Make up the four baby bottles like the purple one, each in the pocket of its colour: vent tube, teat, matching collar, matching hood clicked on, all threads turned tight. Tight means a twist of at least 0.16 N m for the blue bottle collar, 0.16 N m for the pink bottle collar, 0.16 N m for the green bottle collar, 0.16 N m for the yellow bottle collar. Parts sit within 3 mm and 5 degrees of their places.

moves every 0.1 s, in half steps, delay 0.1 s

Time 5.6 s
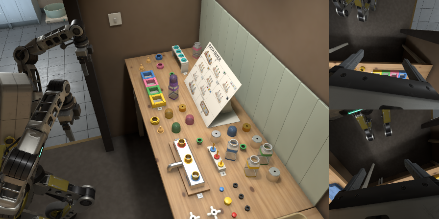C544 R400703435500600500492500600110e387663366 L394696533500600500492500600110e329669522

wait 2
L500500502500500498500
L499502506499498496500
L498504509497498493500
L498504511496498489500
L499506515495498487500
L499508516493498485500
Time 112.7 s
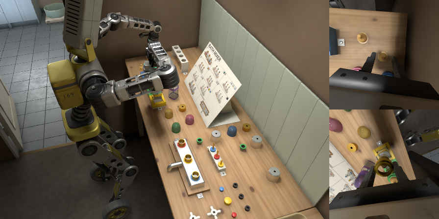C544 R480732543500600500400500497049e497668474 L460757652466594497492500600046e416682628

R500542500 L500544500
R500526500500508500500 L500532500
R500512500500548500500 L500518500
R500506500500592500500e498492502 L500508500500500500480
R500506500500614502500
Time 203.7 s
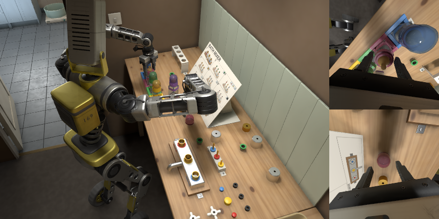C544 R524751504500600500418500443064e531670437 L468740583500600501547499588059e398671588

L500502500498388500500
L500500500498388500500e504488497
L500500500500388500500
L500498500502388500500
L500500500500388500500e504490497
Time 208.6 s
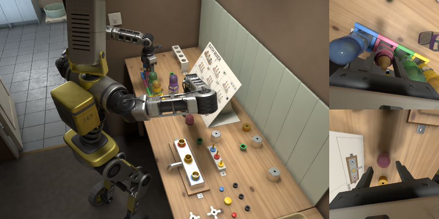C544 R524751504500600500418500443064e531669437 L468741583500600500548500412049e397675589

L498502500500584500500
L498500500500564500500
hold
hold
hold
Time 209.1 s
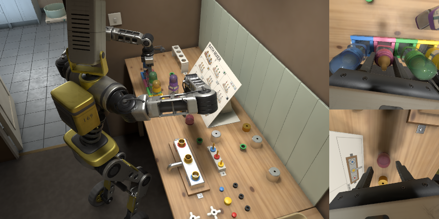C544 R524751504500600500418500443064e531670437 L468741583500600500511500401048e397677589

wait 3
R500516500
R502532500e504526501
R502548500e505536507
R502554500e504528511
R500546502
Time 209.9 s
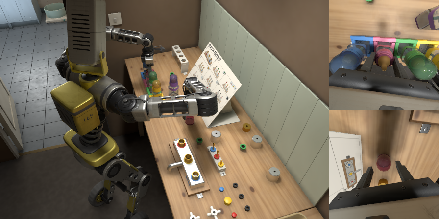C544 R524757504500600500418500443064e532674438 L468741583500600500511500401048e397677589

R500534500 L500500502500504500511
R500518500
R500508500500500500478 L500500500
R500502500
hold
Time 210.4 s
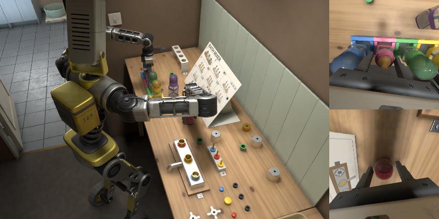C544 R524765504500600500418500443064e532677440 L468741583500600500509500400059e397677589

hold
hold
hold
L500498500
R500492500 L500488500
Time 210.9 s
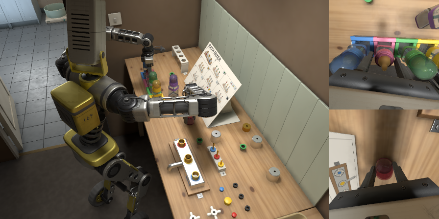C544 R524766504500600500418500443046e532677440 L468741583500600500509500400059e397677589

R500482500500500500494 L500472500e500480498
R500458500 L500446500e497466496
R498430502 L500420498500498500500
R494402509 L496394491500494500500
R487384517 L490378481500490500500
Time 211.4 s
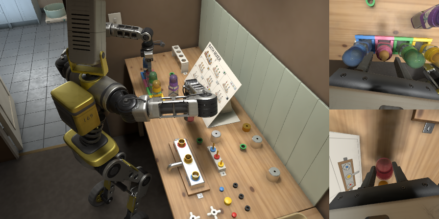C544 R524754504500600500418500443045e531672437 L468727582500600500510500401059e396668588

R479380530e490448514 L481374467500488500500e488438488
R468386545e491444536 L471378455500484502500e483436485
R457400561e488446557 L461388442500480502500e477440484
R447414575 L450398432498478500500e469446486
R439430587 L436410429498478500500e459452485
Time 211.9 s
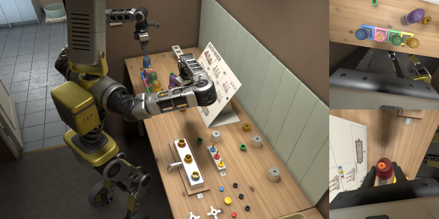C544 R516724516500600500418500443045e528658448 L461695570500600500525500403059e390652585

R432444594 L424418431500478500500e451456487
R429458599 L407430440500476500500e437466490
R428470601 L394440455498476502500e421476491
R426482604 L382458490498478502500e404496496
R426490606 L381470525498478500500e390516499
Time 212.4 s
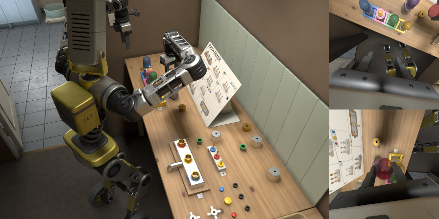C544 R497711542500600499418500443045e517651477 L436675555500600501545500411059e371644582

R424500606 L388486562498478500500e385528493
R426508606 L401498588498480502500e391532486
R428518605 L418508605498482502500e409530483
R432528601 L433518610500484500500e427528481
R443542584 L454538588500490500500e449530489
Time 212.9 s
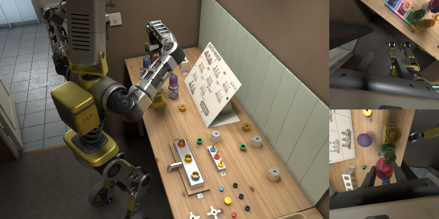C544 R477713570499600499418499443045e494657504 L410673575500600500561499421059e344652578

R457550563 L473554560500494502500
R477546539 L490552530
R493538518 L498542511
R501522506 L500524502
R500510502 L500510500
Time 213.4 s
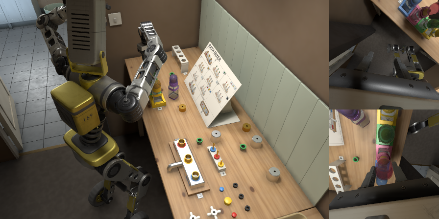C544 R468724582500600500418500443045e483666512 L405685586500600499564500423059e339659579

hold
hold
hold
hold
hold
R502514500
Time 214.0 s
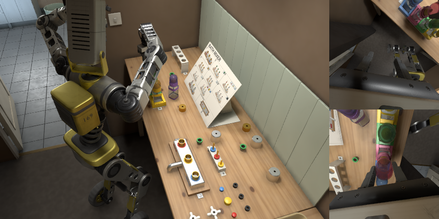C544 R468724583500600500418500443045e483667512 L405685586500600500564500423059e339659579

R502528500500500500490
R502538500
R500540502
R500534500
R500524500
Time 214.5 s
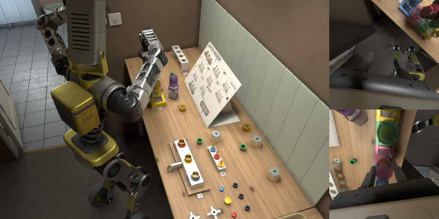C544 R468733583500600500418500443046e483671513 L405685586500600500564500423059e339659579

R500520500
R500520500
R500524500
R500534500500500500500
R500536500
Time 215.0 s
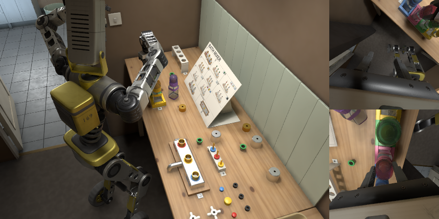C544 R468735583500600501418501443047e484672513 L404685586500600500564500423059e339659579

hold
hold
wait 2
R500516500
R500502500
R500492500
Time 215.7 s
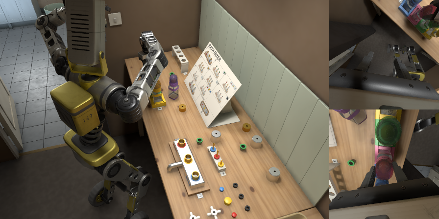C544 R468736583500600501418500443047e484672513 L404685586500600500564500423059e339659579

R500486500
R500486500
hold
hold
hold
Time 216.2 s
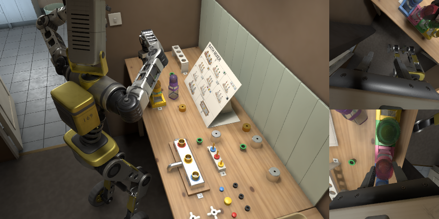C544 R468734583500600500418500443047e484671512 L405685586500600500564500423059e339659579

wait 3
R500508500
R500514500
R500512500
R500504500500500500513
hold
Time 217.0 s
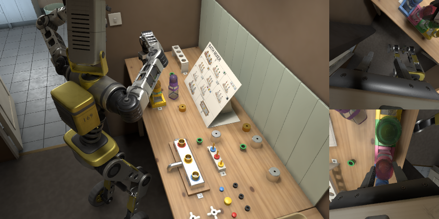C544 R468736583500600500418500443059e484672513 L405685586500600500564500423059e339659579

hold
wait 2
R500490500
R500474498
R500448500
R501428496
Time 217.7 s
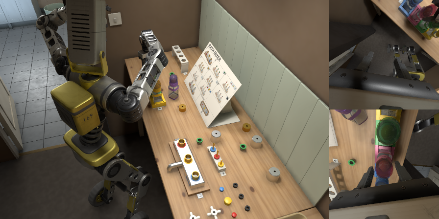C544 R468732583500600500418500443060e484669512 L405685586500600500564500423059e339659579

R512412475500496500500
R523408449500490500500
R536422422500486500500
R543442404498482500500
R547460393498480500500
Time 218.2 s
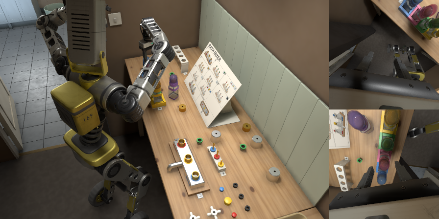C544 R473711573500600501421501438060e494656503 L405685586500600500564500423059e339659579

R548472389498478500500
R550482387498476500500
R551488384498474500500
R551492384498474500500
R551496384498476500500
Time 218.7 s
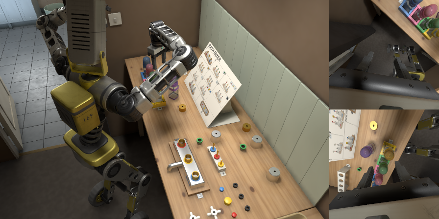C544 R487703540500600501438501421060e518649471 L405685586500600500564500423059e339659579

R551498384498476500500
R551502384498476500500
R551506384498478500500
R550508389498480500500
R544512402498482500500
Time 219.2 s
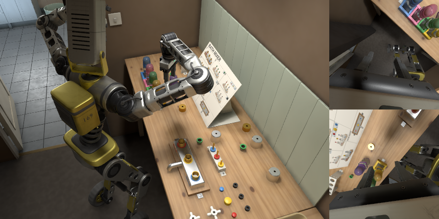C544 R501703509500600501456501410060e528656439 L405685586500600500564500423059e339659579

R535516418498486500500
R526518442e496526434
R516518464498496500500
R507512484
R503506495
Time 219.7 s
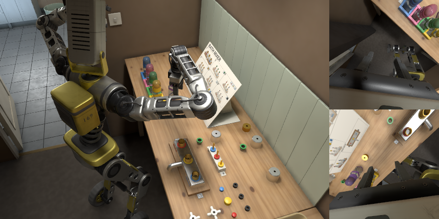C544 R508707493500600501464501407060e527662424 L405685586500600500564500423059e339659579

R502502500
hold
hold
hold
hold
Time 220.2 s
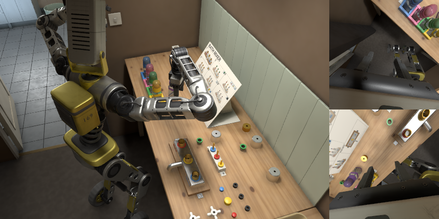C544 R508708492500600500464500407060e527663423 L405685586500600500564500423059e339659579

hold
hold
hold
hold
hold
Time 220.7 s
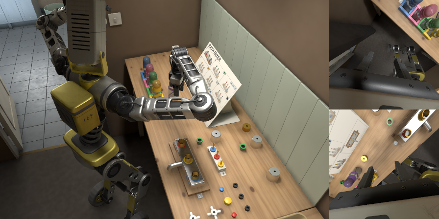C544 R508708492500600500464500407060e527663423 L405685586500600500564500423059e339659579

done
